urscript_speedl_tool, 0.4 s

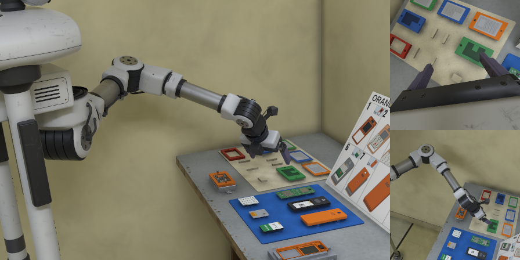R 186 634 1590, 33 80 51, 84 1 -55, 107. Base. Camera 703, -2 32 95, 100 7 0

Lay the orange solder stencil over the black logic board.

speedl(in_tool([0.121, 0.157, 0.099, -0.73, 0.02, 0.96]), a=5)
rq_move(7)
set_base([0.000, 0.000, 0.000])
